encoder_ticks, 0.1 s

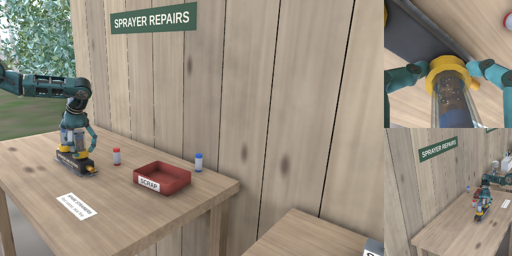R joints 32 37 47 27 -102 56, 493 -220 80, 1 -12 -99, 5 -99 13, 52, tips 0 -35 152, 30 17 152, -29 17 152. Torso joints 840. Base. Camera -90 -1108 452, 81 53 -27, 55 -83 2
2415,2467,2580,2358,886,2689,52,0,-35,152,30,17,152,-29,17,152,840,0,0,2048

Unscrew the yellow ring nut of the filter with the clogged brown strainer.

2393,2525,2470,2226,821,2384,37,0,-19,147,10,5,144,-10,6,144,840,0,0,2048
